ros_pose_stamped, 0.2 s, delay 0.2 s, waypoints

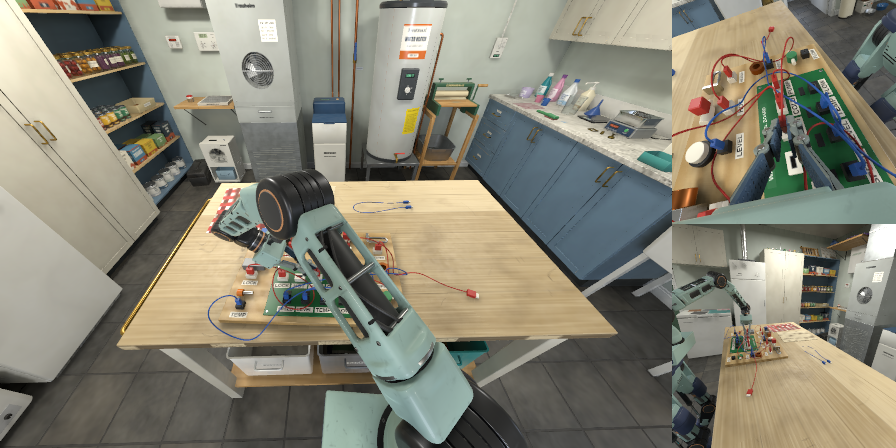R 426 245 77, 1 -76 -65, -100 -2 1, 11. Base. Camera 1 140 673, 73 5 -68, 6 -100 0
pose: {position: {x: 0.4255, y: 0.2446, z: 0.0771}, orientation: {x: 0.651, y: -0.635, z: 0.294, w: 0.294}}
gripper: {position: 0.0108}
base: {forward: 0.0000, left: 0.0000, turn_left: 0.000}

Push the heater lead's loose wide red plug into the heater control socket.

pose: {position: {x: 0.4264, y: 0.2444, z: 0.0571}, orientation: {x: 0.654, y: -0.637, z: 0.288, w: 0.289}}
gripper: {position: 0.0000}
base: {forward: 0.0000, left: 0.0004, turn_left: 0.000}
